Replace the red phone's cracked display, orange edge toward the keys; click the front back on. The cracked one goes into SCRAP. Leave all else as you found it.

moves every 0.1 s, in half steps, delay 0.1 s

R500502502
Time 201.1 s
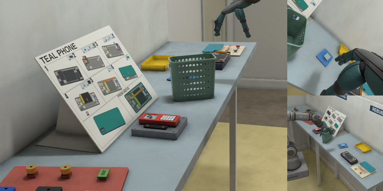C520 R565571564500600500415500553081t513490603i518589604m503590605e663511532

Rm500499500
Ri498500500m500484499
R500502500i496500500m500463488
Ri496500500m501453468
Ri497500500m502465463
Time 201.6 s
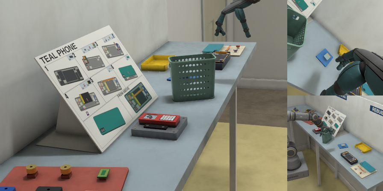C520 R565571564500600500415500553073t513490603i515589604m503562599e663511532

hold
hold
Rm500498494
Rm500500495
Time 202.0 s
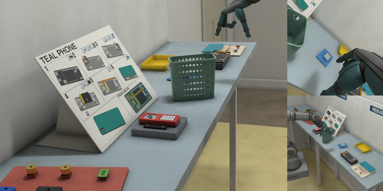C520 R565571563500600500415500553061t513489603i513589604m505536566e663511532

Rm500500497 B502503502
B509510507
B517520514
B526531520
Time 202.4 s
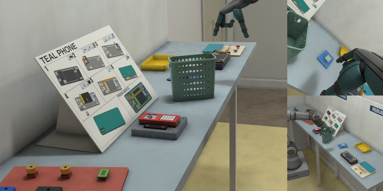C520 R561571561500600500415500552061t513489603i513589604m505536563e661511532

B532539526
B536544530
B538548532
B540549533
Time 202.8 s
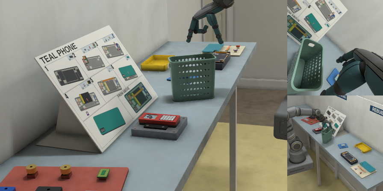C520 R538571546500600500411500545061t513489603i513589604m505536563e642511525

B539547532
B535543529
B530537525
B524529520
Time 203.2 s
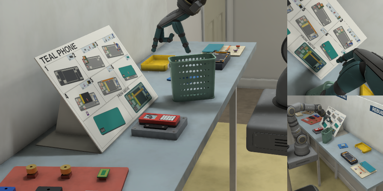C520 R514571525500600500407500537061t513489603i513589604m505536563e619511514

B516520513
B508509506
hold
hold
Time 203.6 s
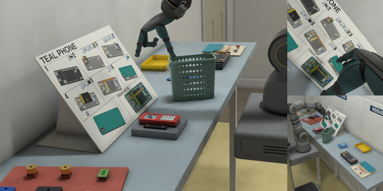C520 R506571518500600500406500534061t513489603i513589604m505536563e609511509

hold
hold
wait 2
R499504496496504499500
R499508487489510495500
